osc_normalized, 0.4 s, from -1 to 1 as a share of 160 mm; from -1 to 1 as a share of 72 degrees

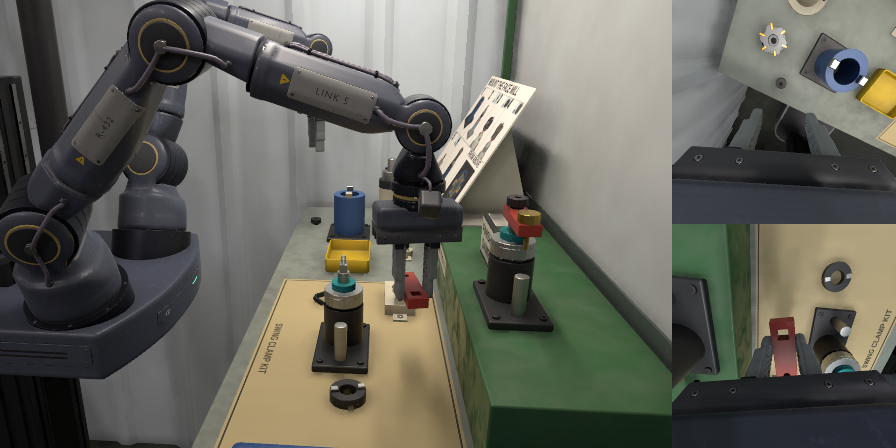R 590 -224 125, 0 0 -100, -98 -18 0, 28. L 382 417 207, 0 0 -100, 38 -92 0, 53. Base. Camera 540 -916 442, -8 95 -31, 100 8 0

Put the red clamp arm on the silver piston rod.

[-0.066, 0.033, 0.291, 0.000, 0.000, 0.246, 1.00, 0.000, 0.000, 0.000, 0.000, 0.000, 0.000, 0.04, 0.000, 0.000, 0.000]
